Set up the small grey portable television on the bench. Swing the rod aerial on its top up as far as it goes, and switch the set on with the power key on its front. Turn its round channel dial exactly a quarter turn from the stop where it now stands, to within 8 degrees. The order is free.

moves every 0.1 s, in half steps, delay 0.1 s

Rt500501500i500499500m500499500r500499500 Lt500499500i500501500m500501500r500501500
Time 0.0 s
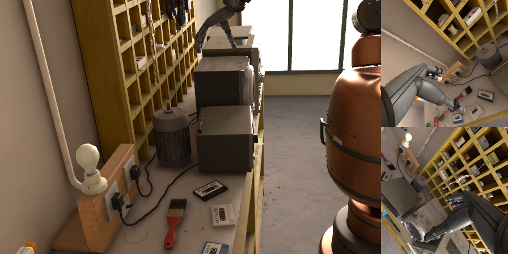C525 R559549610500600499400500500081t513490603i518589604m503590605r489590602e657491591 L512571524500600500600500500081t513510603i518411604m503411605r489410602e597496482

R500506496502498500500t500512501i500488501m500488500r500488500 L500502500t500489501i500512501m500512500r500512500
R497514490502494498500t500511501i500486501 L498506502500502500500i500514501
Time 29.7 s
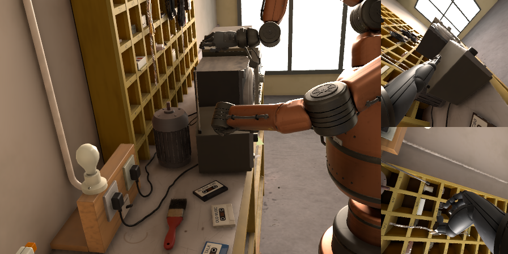C525 R506584572433541563425459447013t514521590i515558592m506537562r492534556e584509587 L516649531499596528503528404025t547413563i522379581m504371586r485380584e569590446

R502500500
hold
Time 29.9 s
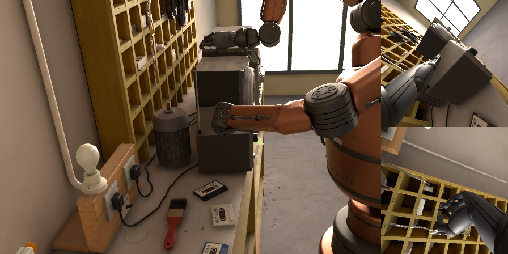C525 R506584572433541563425459447013t514521590i515558592m506537562r492534556e584509587 L516650531499596528504528404025t547413563i522379581m504371586r485380584e569591446

hold
hold
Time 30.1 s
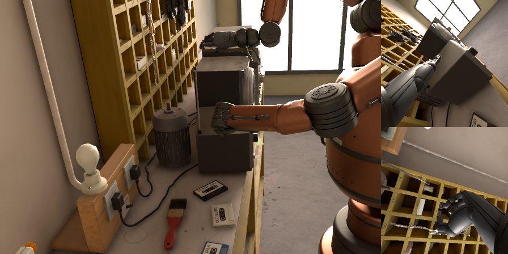C525 R506584572433541563425459447013t514521590i515558592m506537562r492534556e584509587 L516649531499596528504528404025t547413563i522379581m504371586r485380584e569591446

hold
hold
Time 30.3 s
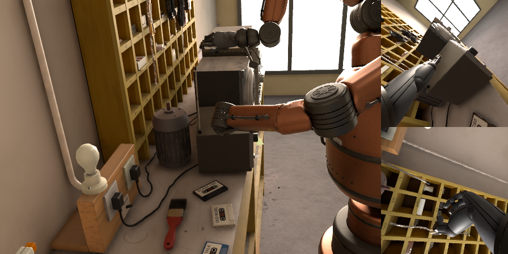C525 R506584572433541563425459447013t514521590i515558592m506537562r492534556e584509587 L516649531499596528504528404025t547413563i522379581m504371586r485380584e569591446

hold
hold
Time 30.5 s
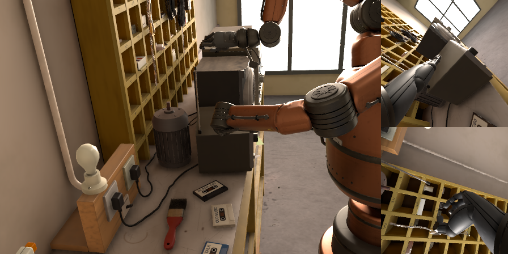C525 R506584572433541563425459447013t514521590i515558592m506537562r492534556e584509587 L516649531499596528504528404025t547413563i522379581m504371586r485380584e569591446

hold
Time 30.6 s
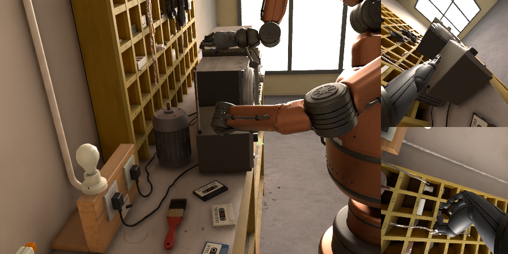C525 R506584572433541563425459447013t514521590i515558592m506537562r492534556e584509587 L516649531499596528504528404025t547413563i522379581m504371586r485380584e569591446

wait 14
Lr500499498
done
